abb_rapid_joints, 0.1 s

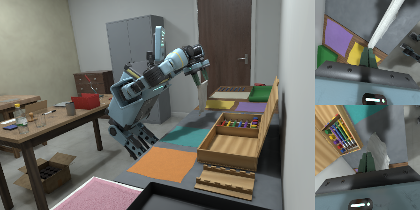R joints 148 28 -79 98 -84 103 -6, 530 -111 261, 31 0 -95, -93 23 -30, 2. L joints 156 30 -90 99 -78 95 -6, 527 114 261, 32 1 -95, -92 -25 -31, 2. Torso joints 275. Base. Camera 928 -1428 495, -46 85 -25, 89 45 -9
T_ROB_R: MoveAbsJ [147.5,28.2,-78.7,97.9,-84.0,102.8,-5.9], vmax, fine, tool0;
T_ROB_R: g_MoveTo 1.6;
T_ROB_L: MoveAbsJ [156.2,29.5,-89.7,99.2,-78.3,95.1,-5.6], vmax, fine, tool0;
T_ROB_L: g_MoveTo 1.7;
Set_torso [275.1];
Set_base [0.0,0.0,0.0];

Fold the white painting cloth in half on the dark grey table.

T_ROB_R: MoveAbsJ [147.6,28.2,-78.7,98.0,-84.1,102.9,-5.9], vmax, fine, tool0;
T_ROB_R: g_MoveTo 0.0;
T_ROB_L: MoveAbsJ [156.2,29.5,-89.7,99.2,-78.4,95.1,-5.6], vmax, fine, tool0;
T_ROB_L: g_MoveTo 0.0;
Set_base [-0.1,-0.1,0.0];
